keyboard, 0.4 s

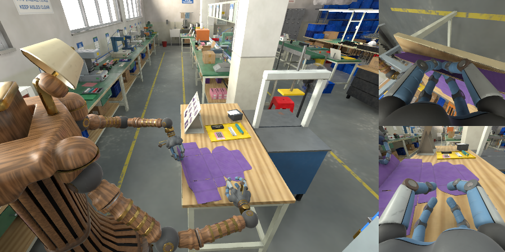R 280 942 787, -7 21 98, 72 69 -9, 44, tips 0 -32 179, 32 0 179, 0 32 178, -32 0 179. L -69 945 1012, 34 81 -47, -66 57 50, 3, tips 0 12 177, 11 1 177, -1 -11 177, -11 -2 178. Base. Camera 1019, 0 54 84, 100 0 0

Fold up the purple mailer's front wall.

R> s1 x1 L> x3 B -13 -115 6.6
